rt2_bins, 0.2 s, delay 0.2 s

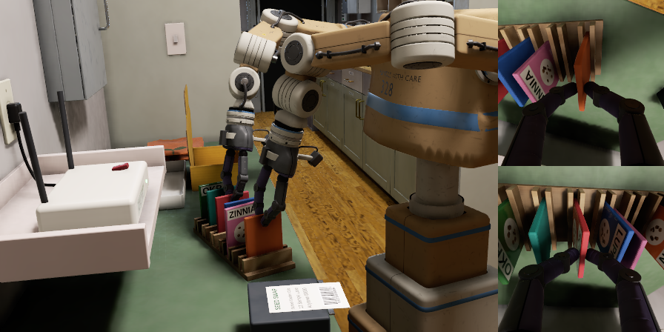R 517 -15 113, 24 18 -95, -13 98 15, 5, tips 0 -10 147, 0 12 148. L 504 129 114, 27 -13 -95, -6 99 -15, 5, tips 0 12 147, 0 -10 148. Base. Camera 847 1039 484, -32 -91 -27, -94 35 -6

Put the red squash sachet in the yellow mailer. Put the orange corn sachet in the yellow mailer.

0 128 128 142 128 128 128 255 128 128 128 128 128 128 128 128 138 128 128 128 255 128 128 128 128 128 128 128 128 128
